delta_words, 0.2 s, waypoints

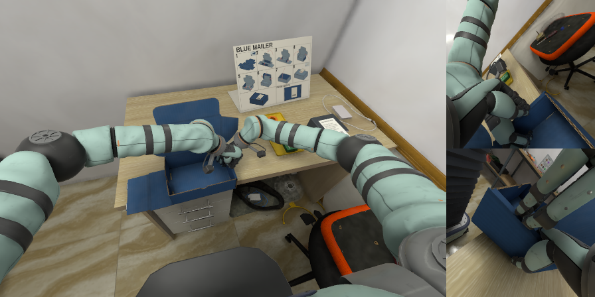R 29 606 385, 0 100 1, -97 0 -24, 4, tips 13 33 103, 17 49 104, 3 50 103. L 43 534 332, 1 100 0, -95 1 -31, 0, tips 10 -35 105, 18 -38 104, 3 -42 103. Base. Head -12 47. Camera 620, 2 80 61, 100 -2 0

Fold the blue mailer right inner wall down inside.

R down 10 tipaway 0 close 4t503516494i499492498m501494498 L left 4 down 19 tipleft 1 open 1t503490497i500501500m500499501 B500500500
